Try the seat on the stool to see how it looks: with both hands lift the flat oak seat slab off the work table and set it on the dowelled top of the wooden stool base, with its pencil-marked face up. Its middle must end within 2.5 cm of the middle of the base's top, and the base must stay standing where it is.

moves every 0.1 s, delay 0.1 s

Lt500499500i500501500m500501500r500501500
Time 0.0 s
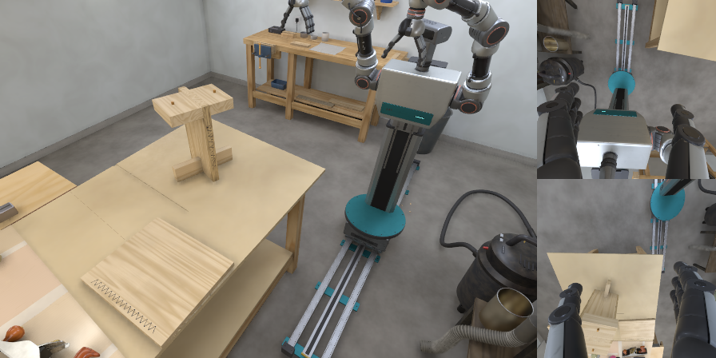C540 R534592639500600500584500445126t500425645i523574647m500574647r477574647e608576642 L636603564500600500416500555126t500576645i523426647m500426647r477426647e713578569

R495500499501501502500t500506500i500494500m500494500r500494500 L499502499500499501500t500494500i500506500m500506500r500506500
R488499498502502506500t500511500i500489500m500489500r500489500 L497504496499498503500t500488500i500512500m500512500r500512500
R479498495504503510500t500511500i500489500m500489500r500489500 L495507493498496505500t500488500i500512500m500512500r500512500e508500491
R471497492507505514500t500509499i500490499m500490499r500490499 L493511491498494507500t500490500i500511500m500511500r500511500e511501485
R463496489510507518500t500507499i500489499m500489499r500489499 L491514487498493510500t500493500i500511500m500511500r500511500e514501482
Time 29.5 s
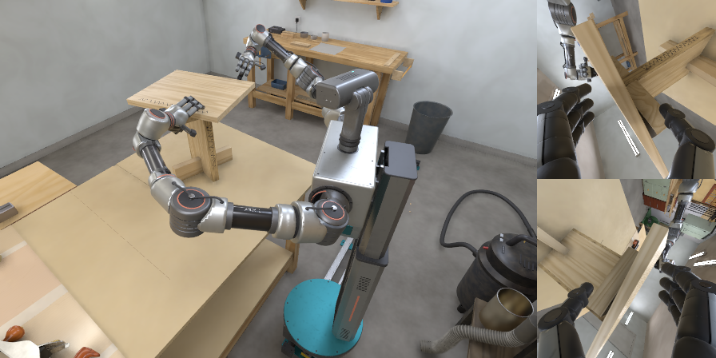C540 R468640605470543415532421448097t500442645i523557646m500556647r477556647e551643608 L425639508525537590442580483096t500558645i523443646m500444646r477444646e449642388

R511501519e496493497 L496500478
R507501512500499499500e495483494 L498500485
R506500511e495475491 L498500488
R504498507501500500500e497483493 L498500493
Re500494497
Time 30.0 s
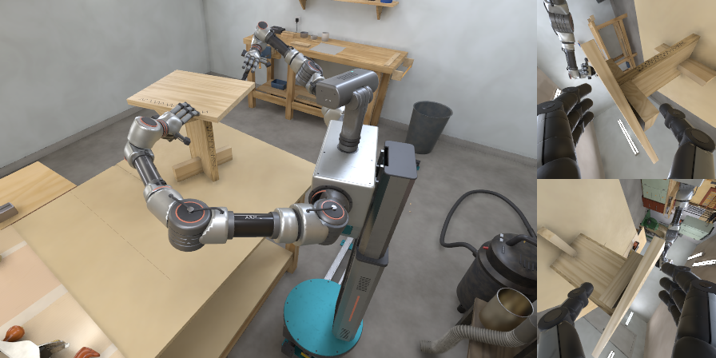C540 R473640615471543415532420449097t500442645i523557646m500556647r477556647e549636606 L423639497525537590442580483097t500558645i523443646m500443646r477443646e451643377

hold
R500500501500500500500
hold
hold
hold
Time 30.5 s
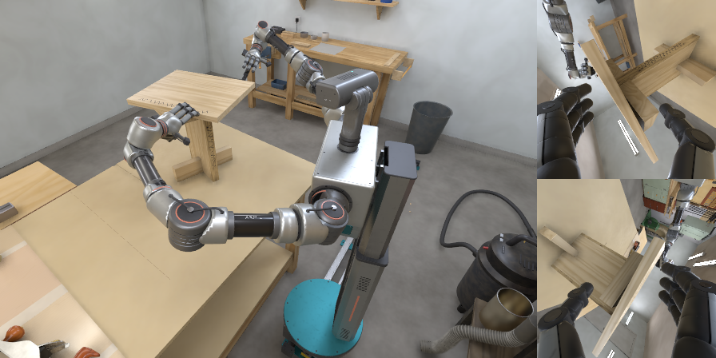C540 R474640615470543415532421448097t500442645i523557646m500556647r477556647e549634605 L423640497525537589442580483097t500558645i523443646m500443646r477443646e451643377

hold
hold
hold
hold
hold
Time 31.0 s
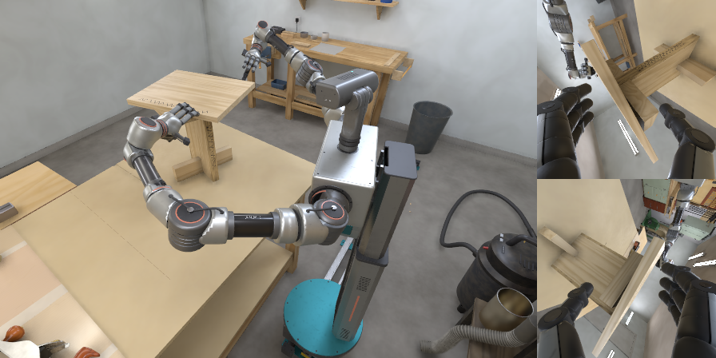C540 R474640615471544415532421448097t500442645i523557646m500556647r477556647e549634605 L423640497525537589442580483097t500558645i523443646m500443646r477443646e451643377

hold
hold
hold
hold
hold
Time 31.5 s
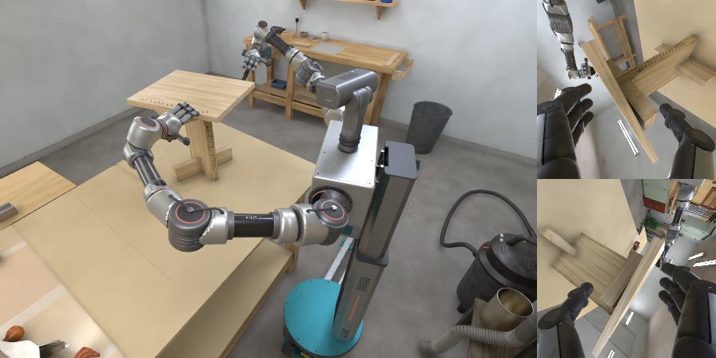C540 R474640615471544415532421448097t500442645i523557646m500556647r477556647e549634605 L423640497525537589442580483097t500558645i523443646m500443646r477443646e451643377

done
